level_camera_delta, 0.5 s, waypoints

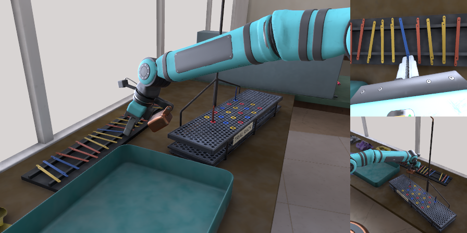R -145 407 823, -42 90 9, 21 0 98, 5. Base. Camera 438, 1 39 92, 100 -2 0

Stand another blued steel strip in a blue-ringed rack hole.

R500499500499500500501 B500500500
